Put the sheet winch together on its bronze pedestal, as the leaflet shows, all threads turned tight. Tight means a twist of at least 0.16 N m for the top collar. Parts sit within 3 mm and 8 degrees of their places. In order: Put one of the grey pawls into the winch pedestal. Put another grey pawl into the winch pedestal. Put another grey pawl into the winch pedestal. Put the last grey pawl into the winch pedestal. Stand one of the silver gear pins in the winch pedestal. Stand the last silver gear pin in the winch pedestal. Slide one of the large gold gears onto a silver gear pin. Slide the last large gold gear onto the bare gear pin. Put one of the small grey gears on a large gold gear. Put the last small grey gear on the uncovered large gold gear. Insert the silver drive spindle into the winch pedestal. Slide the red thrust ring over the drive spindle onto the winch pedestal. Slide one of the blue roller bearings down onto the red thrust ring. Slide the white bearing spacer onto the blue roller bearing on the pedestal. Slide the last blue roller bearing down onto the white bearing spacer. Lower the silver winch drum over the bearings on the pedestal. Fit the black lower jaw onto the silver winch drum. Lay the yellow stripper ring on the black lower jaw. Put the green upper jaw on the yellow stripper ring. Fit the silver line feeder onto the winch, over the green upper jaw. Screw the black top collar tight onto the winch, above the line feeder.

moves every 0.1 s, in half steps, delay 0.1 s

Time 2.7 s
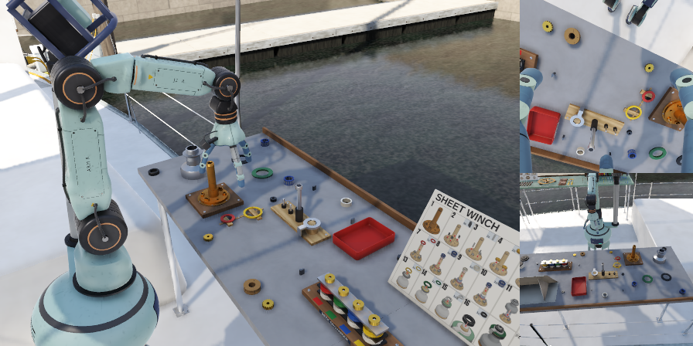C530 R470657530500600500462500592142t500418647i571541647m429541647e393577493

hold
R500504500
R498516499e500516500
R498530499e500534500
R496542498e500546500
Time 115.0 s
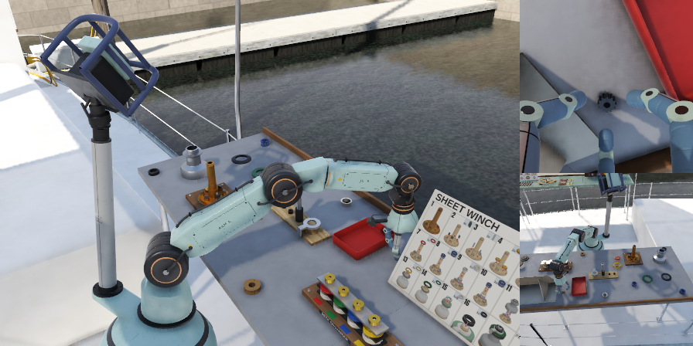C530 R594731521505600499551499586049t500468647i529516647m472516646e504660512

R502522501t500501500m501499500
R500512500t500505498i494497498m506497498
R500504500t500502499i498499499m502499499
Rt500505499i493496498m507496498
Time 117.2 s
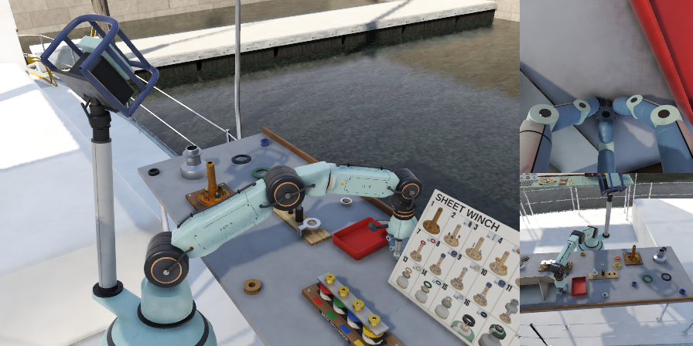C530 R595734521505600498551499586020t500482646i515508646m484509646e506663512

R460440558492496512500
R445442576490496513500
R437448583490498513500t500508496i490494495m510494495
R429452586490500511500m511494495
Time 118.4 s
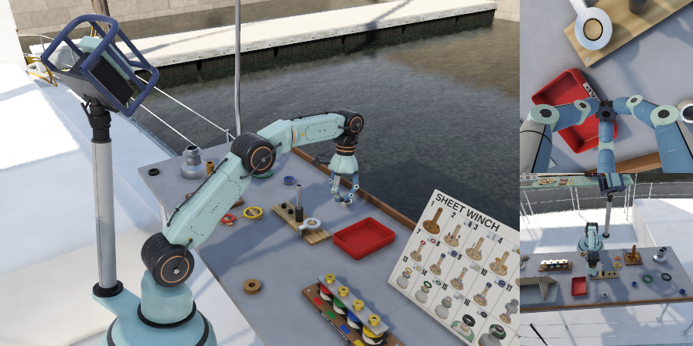C530 R553709570490598480554522581019t500482646i515508646m484509646e484647537

R413496578495510497500
R411500578495512496500
R411502578495514496500
R411504578495514496500
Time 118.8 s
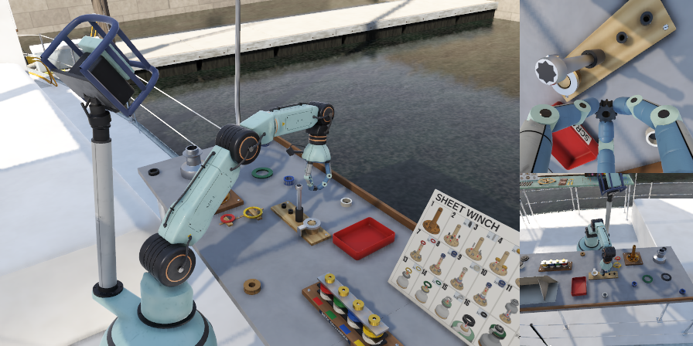C530 R533708588491597476561524576019t500482646i515508646m484509646e474643544

R411506578496512494500
R406508578497512492500
R408508574499512493500
R407508571498512495500
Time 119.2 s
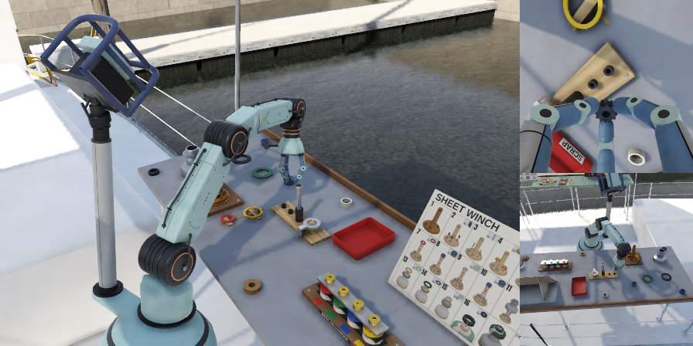C530 R513709605494596474569523568019t500482646i515508646m484509646e465642551

R406508569496510494500
R401510566499506493500
R398510563499504493500
R394512557499502493500
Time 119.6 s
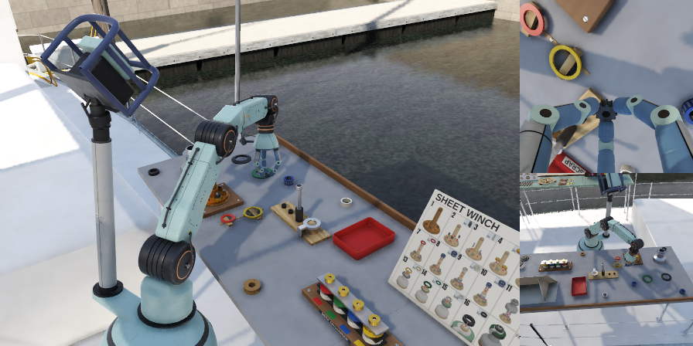C530 R495711618497596472575521563019t500482646i515508646m484509646e457645559

R395514550501500494500
R392512542502496496500
R387514533502490496500
R386516517504482497500
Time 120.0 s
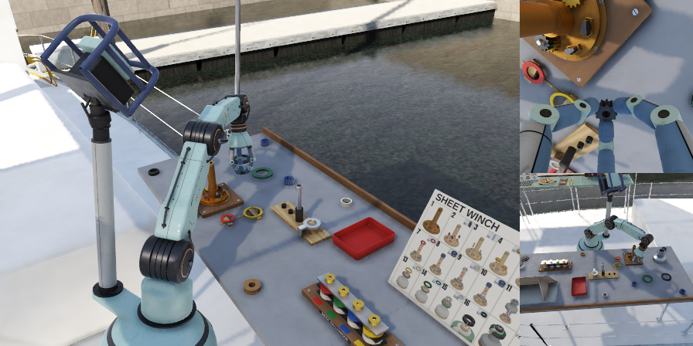C530 R472713631502596472576517562019t500483646i515508646m484509646e446647565

R384516503504476500500
R401514485504472500500
R418514473504468500500
R441510470504474502500
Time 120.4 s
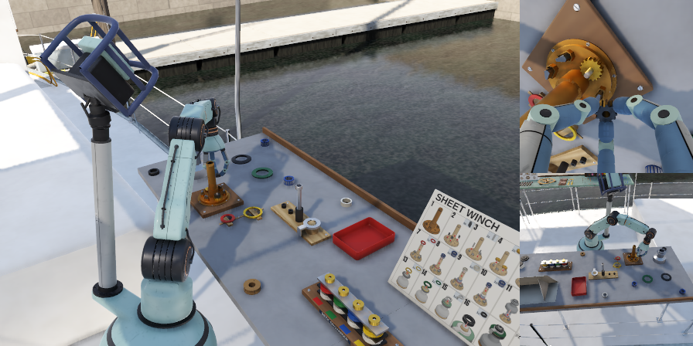C530 R447717634508596475567513573019t500482646i515508646m484509646e435641563

R464506477501482503500
R484504488499490502500
hold
hold
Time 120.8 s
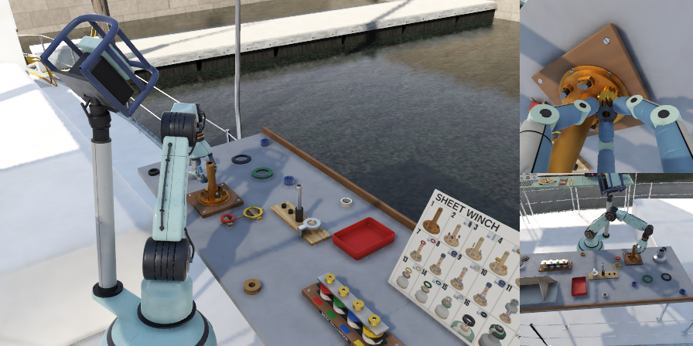C530 R436719628513597478552512584019t500482646i515508646m484509646e431636558

Rt500510495i489492493
hold
hold
hold
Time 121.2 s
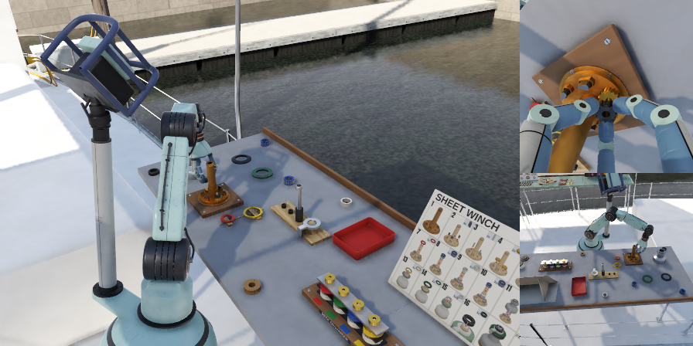C530 R436719628512597478552513584019t500482646i515508646m484509646e432636558

R504504497
R506506496
R507506499
R507508499
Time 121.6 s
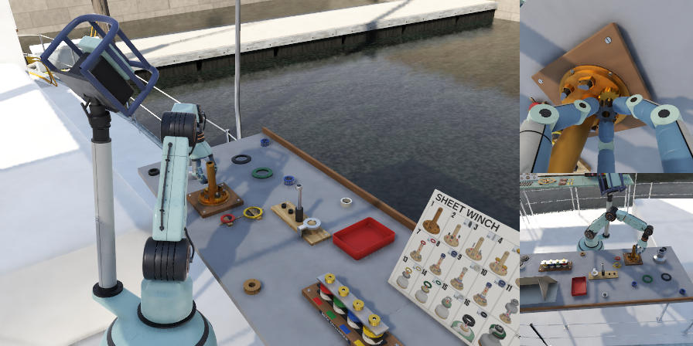C530 R437720628512597478552513584019t500482646i515508646m484509646e432636557

R507508499
R507506499
R505506498
R505506498
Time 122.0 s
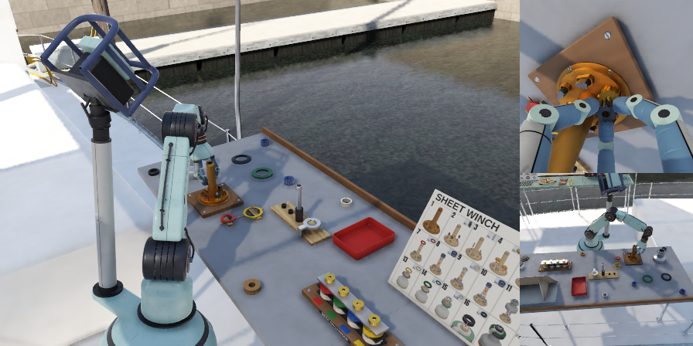C530 R438721628512597478552513584019t500482646i515508646m484509646e432636558

R503506499
R500508500
R498508499
R498508499
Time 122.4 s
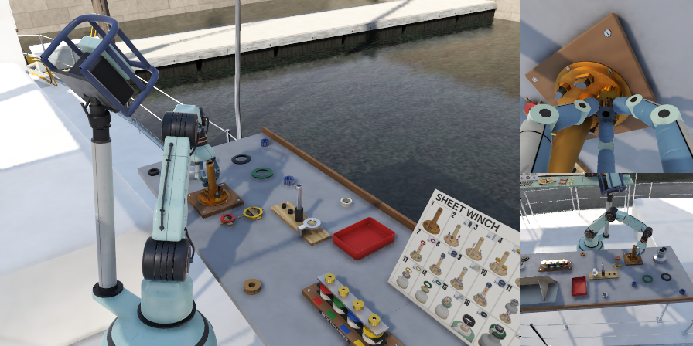C530 R439723627512597478552513584019t500482646i515508646m484509646e433636558

Ri489493494
hold
hold
Rt500505498i494497498m506496497
Rt500499500i499500500m501500500
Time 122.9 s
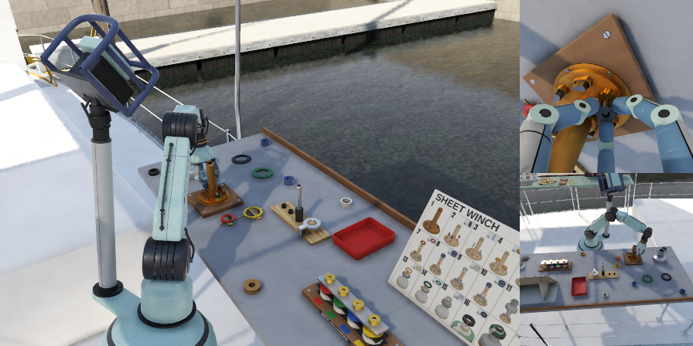C530 R438724627512597478552513584019t500482646i515508646m484509646e433636558

Rt500498500i502501500m498501500
Rt500496500i504502500m497502500
Rt500493500i507504500m494504500
hold
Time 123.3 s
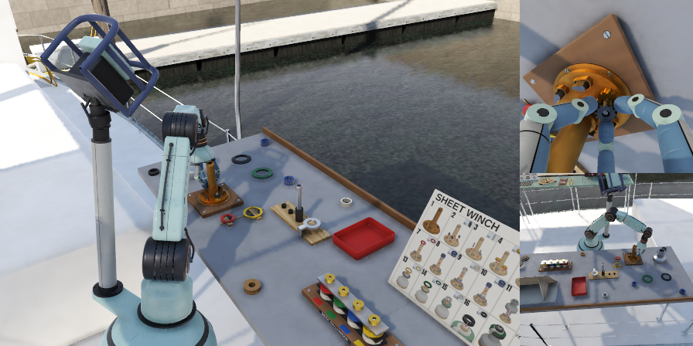C530 R438724627512597478552513584024t500480646i517509646m482510646e433636558

hold
hold
Ri501501500
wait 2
R493480510t500493500i505503500m494503500
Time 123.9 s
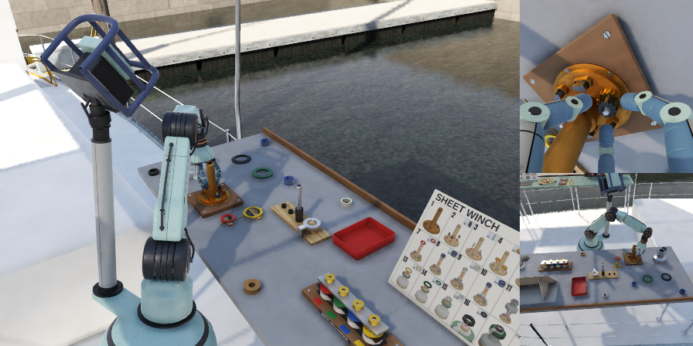C530 R438724627512597478552513584037t500474646i523513646m477513647e433636558

R489460524
R501452540496504503500t500495500
R523446550491510505500
R558442540489514506500
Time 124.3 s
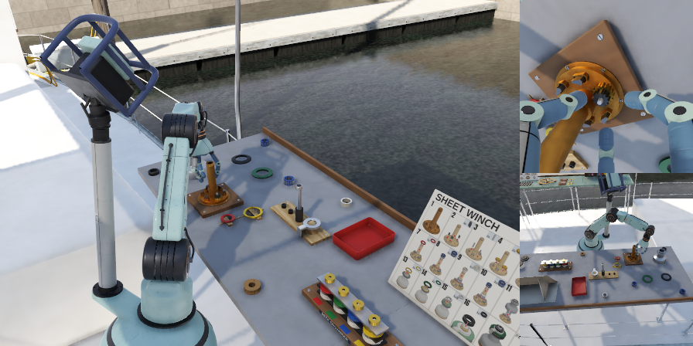C530 R437717632511597477553514584049t500467646i527516646m472516647e432639561

R588440519489516508500
R603448486497514507500
R610456459505510504500
R607464437508506502500
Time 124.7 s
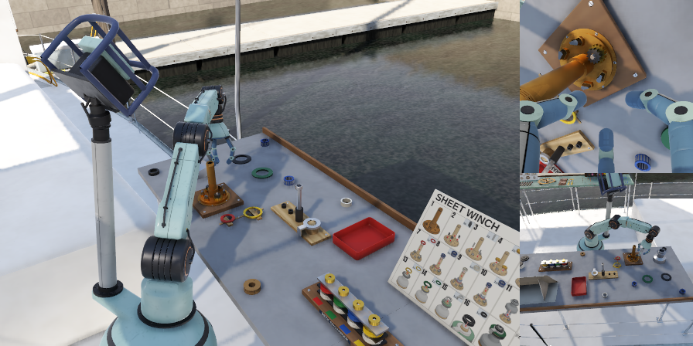C530 R454705636503595470561522576050t500467646i528516646m471516647e439649568

R599474429511506501500
R598478422513504500500
R593482420515502500500
R590484416516502499500
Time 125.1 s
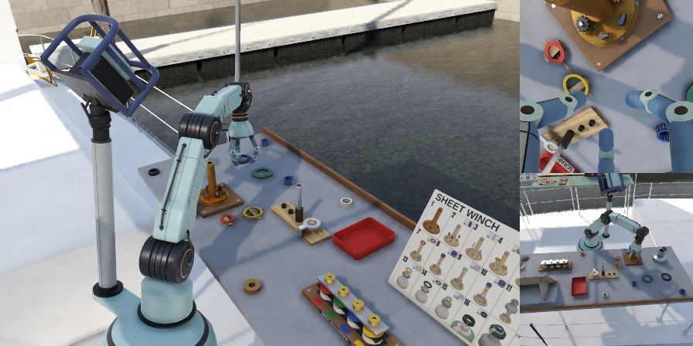C530 R476698621500598479564516575050t500467646i528516646m471516647e448634552

R588486415514502498500
R589488414513502500500
R589490414513502500500
R586492414512500499500
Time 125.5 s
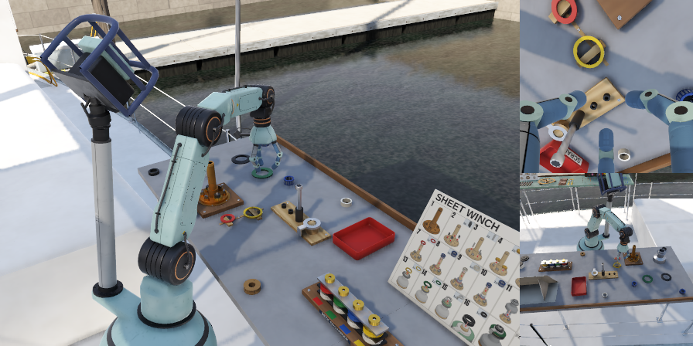C530 R496695603500600490565508576050t500467646i528516646m471516647e450624535

R587494413510500498500
R578498417509502500500
R563502430
R546502449503500499500
